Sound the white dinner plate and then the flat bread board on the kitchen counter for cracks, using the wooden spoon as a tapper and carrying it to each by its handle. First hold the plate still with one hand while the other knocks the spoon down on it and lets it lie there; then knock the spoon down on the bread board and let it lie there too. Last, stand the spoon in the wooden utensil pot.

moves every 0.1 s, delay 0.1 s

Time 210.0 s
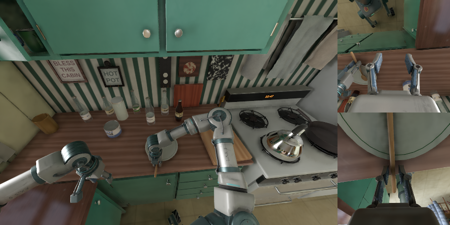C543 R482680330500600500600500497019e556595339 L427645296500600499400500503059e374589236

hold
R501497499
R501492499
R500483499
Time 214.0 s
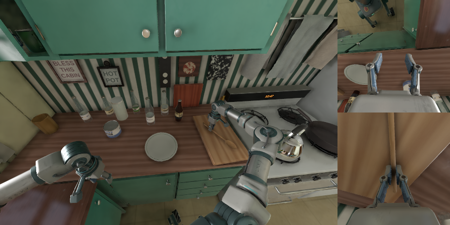C543 R578677397501600499423500437010e603606323 L427645296500600499400500503059e373589235

R497500499502500501500
hold
hold
R499498498
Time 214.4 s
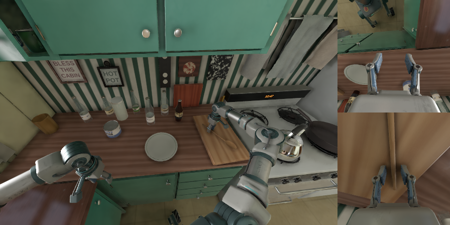C543 R578678397499600501422500437038e605607322 L426645296500600499400500503059e373589235

R500494499498499498500
R500488499495499496504
R498478499492500493500
R497471499489500490505
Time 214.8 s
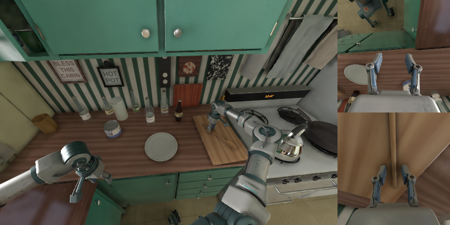C543 R578675397503600496423500436042e602605323 L426645296500600499400500503059e373589235

R497467500487500489500
R497468499486500489500
R498475499489500492500
R499483499494500495500
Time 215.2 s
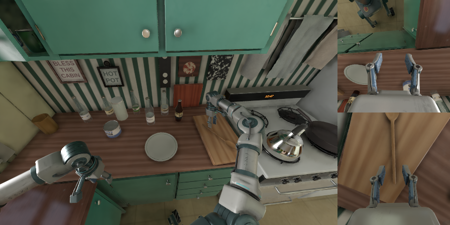C543 R577662398519596477423500436045e588600331 L427645296500600499400500503059e374589235

R500491498497500497500
hold
hold
hold
hold
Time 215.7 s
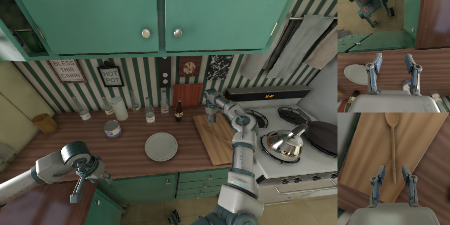C543 R577659398522594473423500436045e582599334 L427645296500600499400500503059e374589235

hold
R498497496
hold
hold
hold
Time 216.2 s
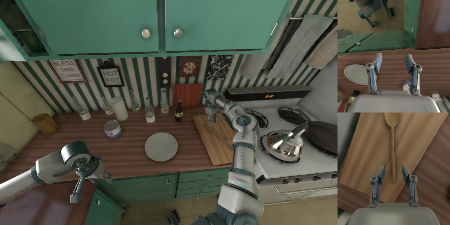C543 R577659397522594474423500436045e583599333 L427645296500600499400500503059e374589235

R500506499
R499516499500500500494
R499529499500501500500
R500537500501501500492
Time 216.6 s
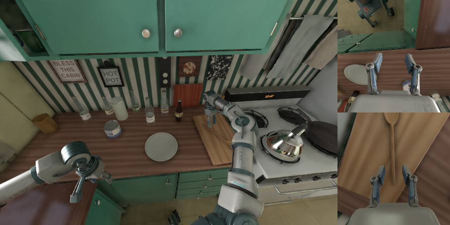C543 R577664398522594473423500437042e583600334 L427645296500600499400500503059e374589235

R500532499
R499520499500500500491
R499509498
R499502498501500500471
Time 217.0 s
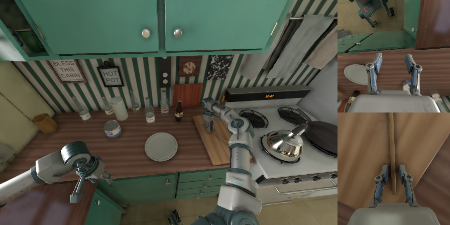C543 R577677398522594473422500437028e581606336 L427645296500600499400500503059e374589235

hold
R502503500
R502502500500500500500
R502501500
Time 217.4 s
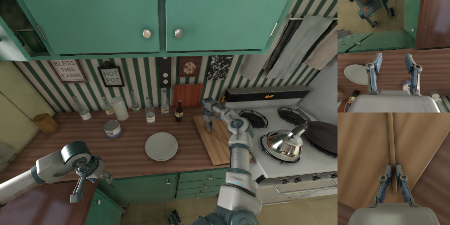C543 R577677399521594473422500437011e582607337 L427645296500600499400500503059e374589236

R502494500
R503484499501501500500
R502466493503503500500
R501453484506507501500
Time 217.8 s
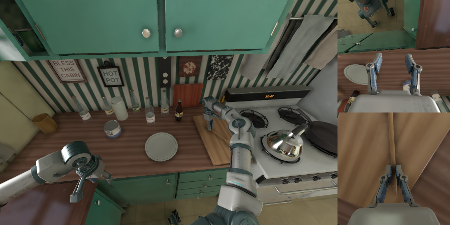C543 R577673398521594474422500438011e583605335 L427645296500600499400500503059e374589235

R502452470511513503500
R503460459515519504500
R504466454516522505500
R504469452517524505500
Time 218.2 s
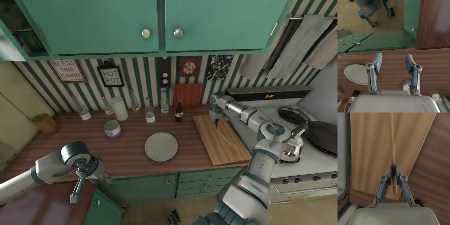C543 R578654385512599490410507457011e603597321 L427645296500600499400500503059e374589235

R503472452517524505500
R502473454516523505500
R502480465512518503500
R502486477508512502500e505528491
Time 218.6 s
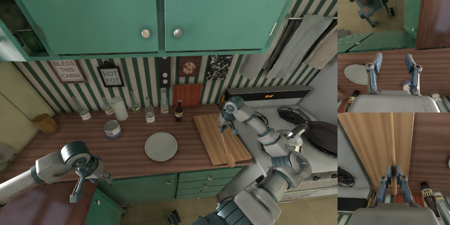C543 R580642366504599515401505491011e622621304 L426645296500600499400500503059e373589236

R501489483505509501500e505506491
R502489483505508501500e506500489
R502488482506508501500e507499487
R503488482506508501500e507499487
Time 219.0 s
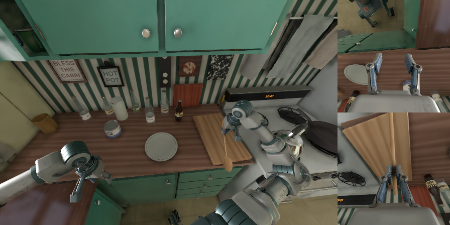C543 R581638359504597524400503505011e625629299 L426645296500600499400500503059e373590236

R503488483506508501500e506500488
R501491487504506501500e504500492
R500494493502503501500e501498497
Re501498498
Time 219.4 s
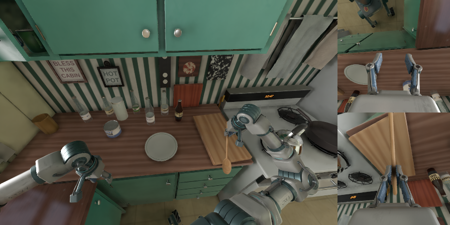C543 R582635353505595531401501515011e628629294 L426645296500600499400500503059e373589236

hold
hold
hold
hold
R499498499
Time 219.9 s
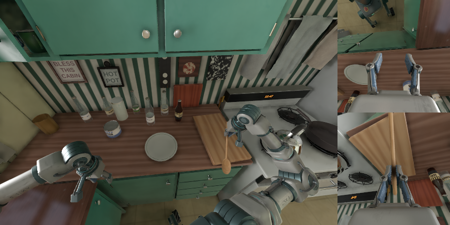C543 R582635353505595531401500516011e628630293 L426645296500600499400500503059e373590236

hold
R499498499
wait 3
B501501504
B503501512
B505502521
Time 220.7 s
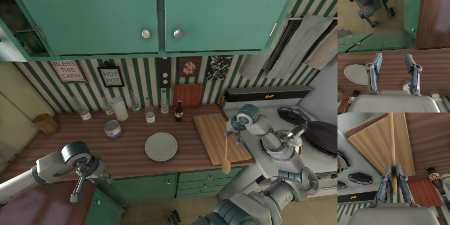C543 R581635354505595531401500516011e628629293 L426645296500600499400500503059e373590236

B507502529
B509503537
B511504545
B513505552
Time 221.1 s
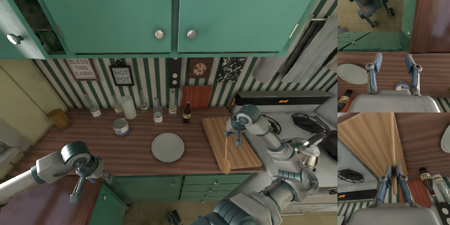C543 R581635354505595531401500516011e627629294 L426645296500600499400500503059e373590236

B514505558
B515506564
B517507569
B518507574
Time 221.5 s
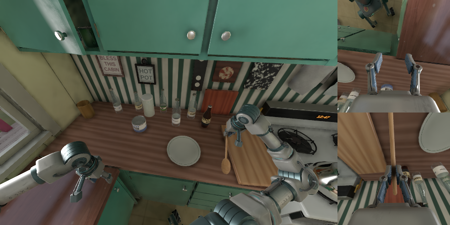C543 R581635354505595530401500516011e627629293 L426645296500600499400500503059e373590235

B518507577
B519508579
B520508582
R499498498 B520508582
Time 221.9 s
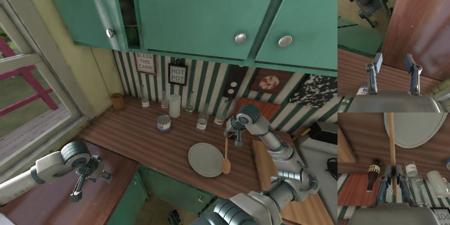C543 R581635353505595530401500516011e627629293 L426645296500600499400500503059e372590235

B519508581
B519508580
B519508579
B518507575
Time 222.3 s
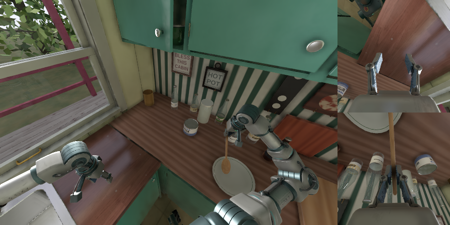C543 R581636353505595530401500516011e627629293 L426645296500600499400500503059e373590235

B517507572
B515506566
B514506560
B513505555
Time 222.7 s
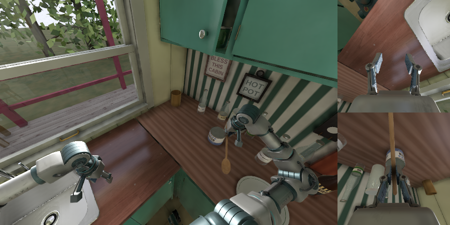C543 R581635353505595530401500516011e628629293 L426645296500600499400500503059e373590235

B512504548
B510503540
B508503533
B506502524
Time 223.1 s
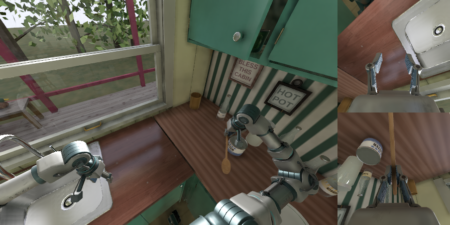C543 R582635354505595530401500516011e628629293 L427645296500600499400500503059e374590236

B503501515
B501501507
hold
hold
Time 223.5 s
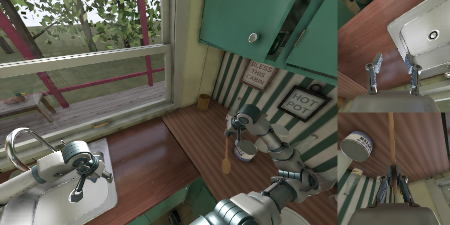C543 R582635354505595530401500516011e628630293 L427645296500600499400500503059e374590236

hold
hold
R499495507502500500500
R498491517504500499500
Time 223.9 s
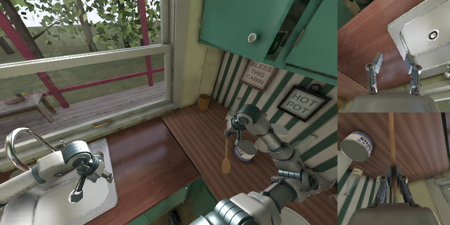C543 R582636354505595531401500516011e628630293 L426645296500600499400500503059e373590236

R497485531508500498500
R497481543511499498500
R497479549512499498500
R497478550513499498500
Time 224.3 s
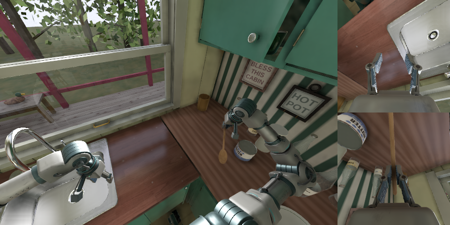C543 R581630367506592540401500515011e626624299 L426645296500600499400500503059e373590236

R496478551514499498500
R496477551514500498500
R497478550513500498500
R497477550514499498500
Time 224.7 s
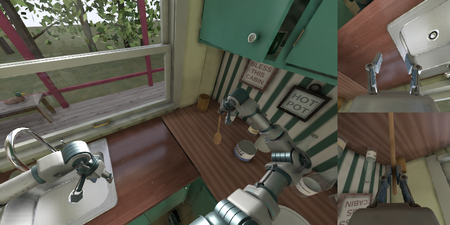C543 R579622390508583555401500514011e620615306 L426645296500600499400500503059e373590236

R497477551514499498500e483485519
R496477551514499497500e480485521
R496478550513499497500
R496477551514499498500
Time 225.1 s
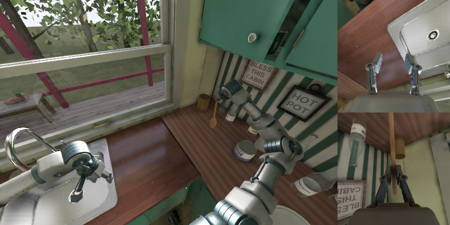C543 R577613413509571570401500513011e613608314 L426645296500600499400500503059e373590236

R497477550514500498500
R498478550514500498500
R499479550515499498500e470484519
R500482551516499497500e466486520
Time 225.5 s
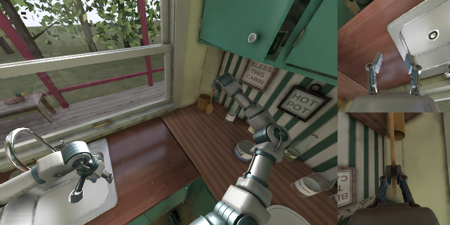C543 R575604436510557582401500513011e602601323 L426645296500600499400500503059e373590236

R502483550518500497500e462490523
R503486547517500497500
R503489535514500498500
R503494522510500498500
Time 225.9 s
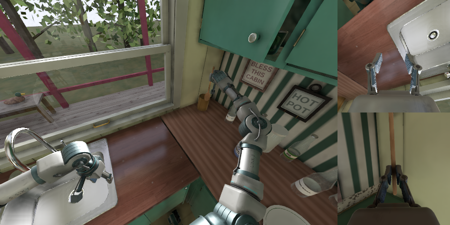C543 R576598459511536593401500512011e586596331 L426645296500600499400500503059e373590235

R502496509
R501496500502500500500
hold
R499498496
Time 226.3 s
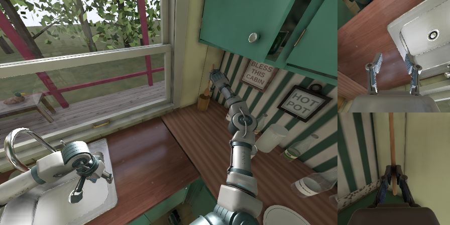C543 R577597465511528595401500512011e579598335 L427645296500600499400500503059e374589235

hold
hold
hold
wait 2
R499497495
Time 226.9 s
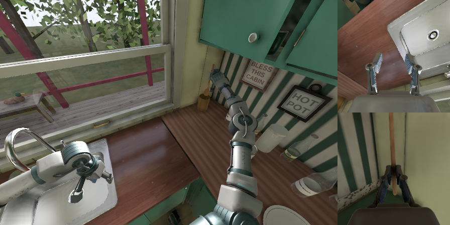C543 R577597465511528595401500512011e579598335 L427645296500600499400500503059e373590235

hold
hold
hold
hold
R498504496
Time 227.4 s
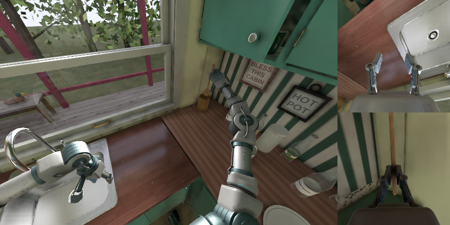C543 R577597465511528595401500512011e580598334 L427645296500600499400500503059e373590235

R498512495501500500500e505501498
R498523494502500500500e509500496
R498532493e511504496
R497538492501500499500e511508497
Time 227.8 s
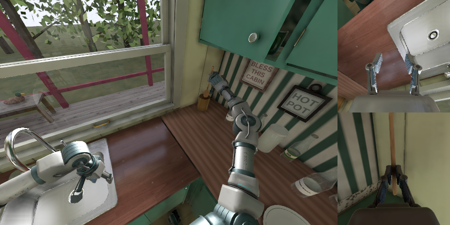C543 R576603464511526596401500512011e584598333 L427645296500600499400500503059e374589235

R497539492e508509499
R497539492501500500500e505510501
R497538492502500500500e503510502
R498533492e500507502
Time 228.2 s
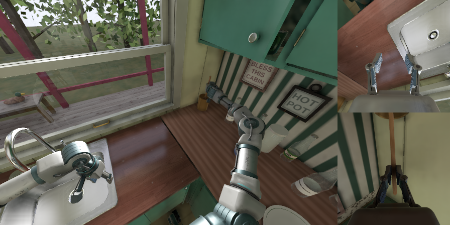C543 R576621462512525596401500512011e589601331 L427645296500600499400500503059e373590235

R498527493e498506502
R498517494e497505503
R499507495e499505502
R500501496e497501502
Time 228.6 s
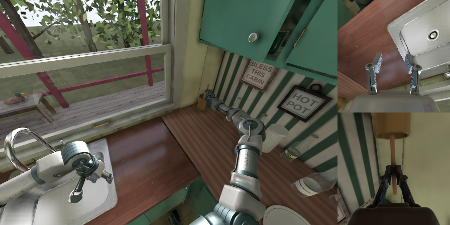C543 R575634460512524596401500512011e590604331 L427645296500600499400500503059e373589235

R500499497501500500531
hold
hold
hold
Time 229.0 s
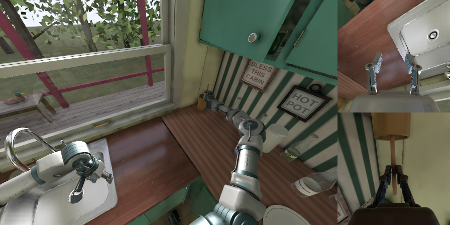C543 R575635459512523597401500512019e591604331 L427645296500600499400500503059e373590235

R499497498
hold
R499497497500500500504
R499494491
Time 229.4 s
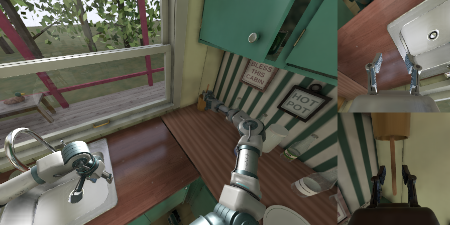C543 R575635460512523597401500512042e591604331 L427645296500600499400500503059e373590235

R498488482500500500510
R496480469
R495474459500500500513
R494471455
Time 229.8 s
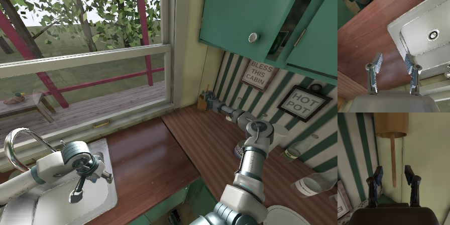C543 R574631452512523597401500512056e598602326 L427645296500600499400500503059e374589235

R493472456499500500506
R494478466
R496486477
R498492489
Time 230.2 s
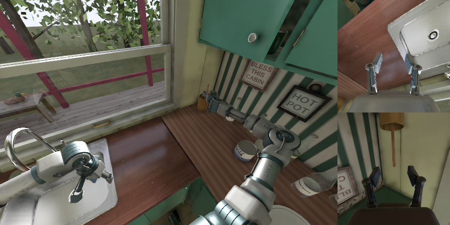C543 R572620435512524596401500512070e610602316 L426645296500600499400500503059e373590236

hold
hold
hold
hold
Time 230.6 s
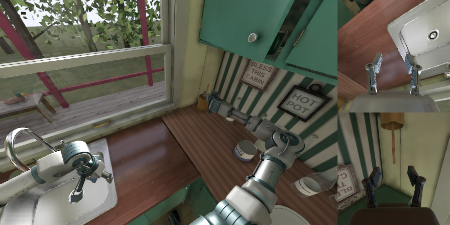C543 R572619432512524596401500512070e612603314 L426645296500600499400500503059e373590236

hold
R500498499
hold
R500497499
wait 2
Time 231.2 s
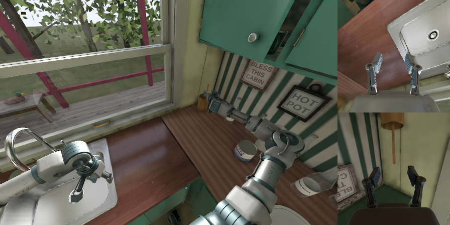C543 R572618433512524596401500512070e612603314 L426645296500600499400500503059e373590236

hold
hold
hold
hold
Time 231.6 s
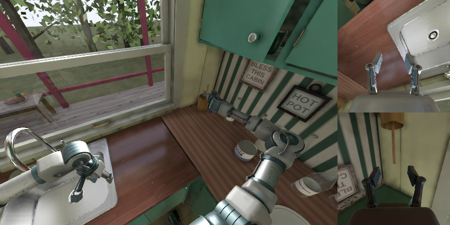C543 R572618433512524596401500512070e612602314 L426645296500600499400500503059e373590236

hold
hold
hold
hold
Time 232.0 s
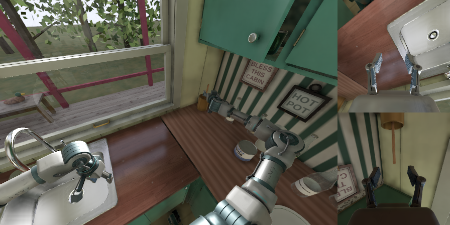C543 R572618433512524596401500512070e612602314 L426645296500600499400500503059e373590236

done
